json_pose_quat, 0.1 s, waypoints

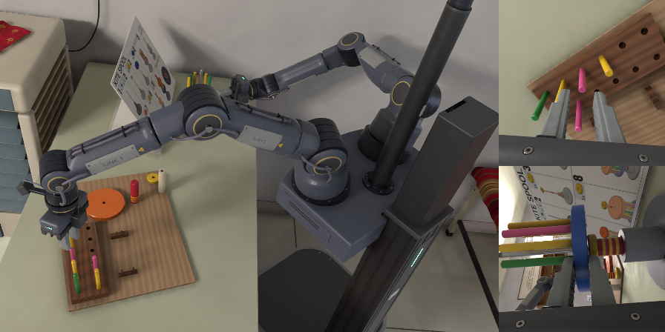R 577 110 110, 18 98 0, 0 0 -100, 14. L 283 758 136, 0 0 -100, 52 -86 0, 24. Base. Camera -441 1001 1100, 49 -54 -69, -64 -75 14
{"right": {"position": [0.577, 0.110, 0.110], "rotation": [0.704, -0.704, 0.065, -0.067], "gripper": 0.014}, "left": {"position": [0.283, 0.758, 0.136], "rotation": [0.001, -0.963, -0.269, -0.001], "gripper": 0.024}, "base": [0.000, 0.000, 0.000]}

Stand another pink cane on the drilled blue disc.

{"right": {"position": [0.577, 0.111, 0.111], "rotation": [0.703, -0.705, 0.071, -0.066], "gripper": 0.000}, "left": {"position": [0.283, 0.758, 0.121], "rotation": [-0.001, -0.964, -0.267, 0.000]}}
